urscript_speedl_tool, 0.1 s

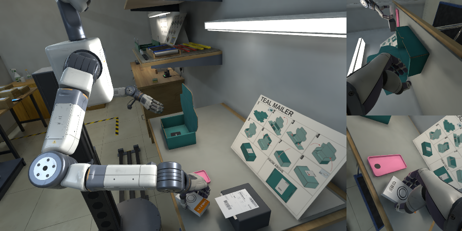R 1 580 477, 0 100 0, 66 0 75, 55, tips 15 8 125, 21 78 126, 4 78 126, -12 78 122, -28 74 109. L -147 515 1116, 79 58 20, -25 0 97, 26, tips 15 -27 124, 21 -67 125, 3 -67 125, -13 -68 122, -28 -70 109. Base. Camera 1540, -5 45 89, 99 11 0

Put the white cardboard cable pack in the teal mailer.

speedl(in_tool([0.107, 0.073, -0.099, 0.00, 0.00, 0.12]), a=5) # right
rq_move(148) # right
set_thumb([0.000, 0.000, 0.000]) # right
set_index([0.000, 0.000, 0.000]) # right
set_middle([0.000, 0.000, 0.000]) # right
set_ring([0.000, 0.000, 0.000]) # right
set_little([0.000, 0.000, 0.000]) # right
speedl(in_tool([0.000, 0.000, 0.000, 0.00, 0.00, 0.00]), a=5) # left
rq_move(186) # left
set_thumb([0.000, 0.000, 0.000]) # left
set_index([0.000, 0.000, 0.000]) # left
set_middle([0.000, 0.000, 0.000]) # left
set_ring([0.000, 0.000, 0.000]) # left
set_little([0.000, 0.000, 0.000]) # left
set_base([0.000, 0.000, 0.00])
